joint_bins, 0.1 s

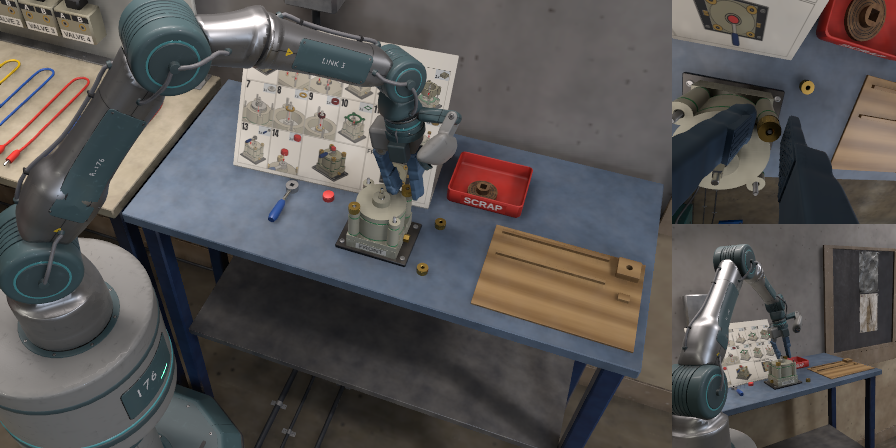R joints -42 34 85 -11 54 142, 530 408 112, 20 -2 -98, 98 -7 20, 28. Torso joints 110. Base. Camera 730 -507 1055, -24 62 -75, 94 35 -1

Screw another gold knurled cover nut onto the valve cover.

128 127 126 128 131 127 82 128 128 128 128
